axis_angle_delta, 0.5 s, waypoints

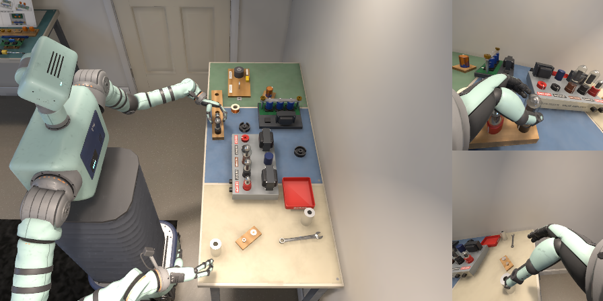R 409 -309 268, 28 77 -57, 94 -34 0, 81, tips 13 -10 103, 18 89 104, 3 90 105. L 459 388 99, 21 -84 -50, -97 -24 0, 44, tips 13 -12 105, 18 -68 105, 3 -69 105. Base. Camera 498 -658 1262, 0 60 -80, 100 0 0

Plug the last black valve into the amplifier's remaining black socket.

right position: 0.0 0.0 0.0; thumb: 0.0 0.0 0.0
left position: 0.0 -0.2 -0.5; rotation: 0.88 0.39 0.26 0.2; gripper: 3.9; thumb: 0.0 -0.3 0.0; index: 0.0 0.4 0.0; middle: 0.0 0.5 0.0
base: 0.0 0.0 0.0
